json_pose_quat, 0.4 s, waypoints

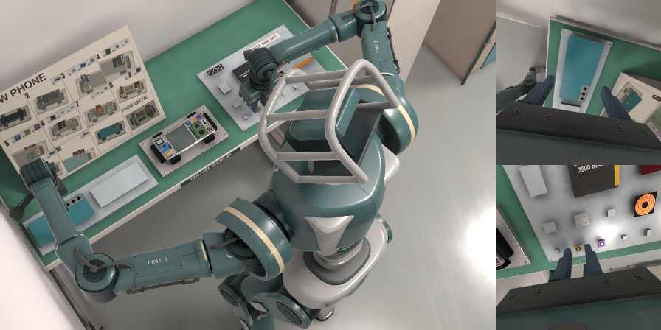R 383 -174 33, -1 -1 -100, -15 -99 1, 24. L 509 432 76, 0 0 -100, 99 -16 0, 88. Base. Camera -268 618 1725, 29 -34 -90, -71 -70 4
{"right": {"position": [0.383, -0.174, 0.033], "rotation": [0.004, 0.997, -0.078, -0.003], "gripper": 0.024}, "left": {"position": [0.509, 0.432, 0.076], "rotation": [0.000, 0.760, 0.650, 0.000], "gripper": 0.088}, "base": [0.000, 0.000, 0.000]}

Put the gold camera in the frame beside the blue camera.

{"right": {"position": [0.383, -0.174, 0.024], "rotation": [0.004, 0.997, -0.082, -0.003], "gripper": 0.021}}
